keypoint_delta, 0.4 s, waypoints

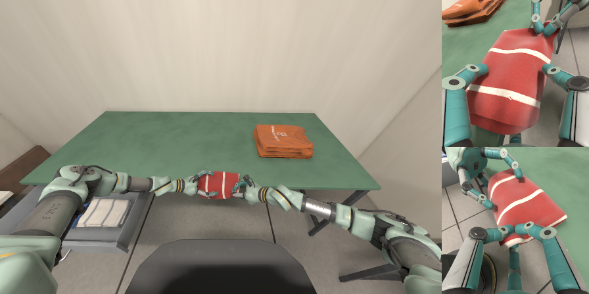R 69 637 385, -67 58 47, 73 41 54, 5, tips 0 -11 143, 9 2 142, -10 3 142. L -53 659 427, 83 47 30, 44 -23 -87, 102, tips 0 59 147, 51 -30 147, -51 -29 146. Base. Head 0 42. Camera 1463, 0 67 74, 100 0 0

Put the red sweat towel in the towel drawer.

R500500500486492490513507510t500522485i471486474m531485473 L499493494497503517499503492t500497500i494503500m506503500 B500499500 E501500
